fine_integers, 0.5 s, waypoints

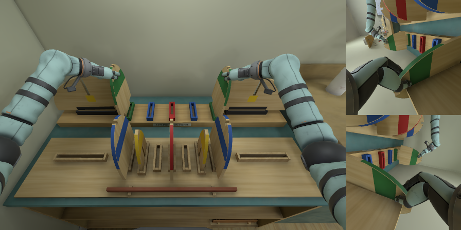R 685 -232 277, 77 10 -63, -9 99 4, 6, tips 14 27 104, 17 45 105, 3 45 105. L 680 251 287, 77 -5 -63, 8 100 2, 6, tips 14 -28 104, 16 -47 105, 5 -46 105. Base. Head 0 42. Camera 123 1 650, 68 0 -73, 0 -100 0
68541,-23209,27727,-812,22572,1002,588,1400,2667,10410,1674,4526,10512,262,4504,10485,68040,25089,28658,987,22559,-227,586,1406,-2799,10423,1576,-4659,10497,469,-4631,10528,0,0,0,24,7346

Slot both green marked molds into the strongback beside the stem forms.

68348,-23001,27107,-796,22557,1007,0,1606,5340,9144,1646,2635,9560,386,3579,9982,68662,24558,28832,822,22528,-145,0,1657,-5517,9206,1670,-2871,9632,431,-3600,9985,-8,-8,1,31,7345
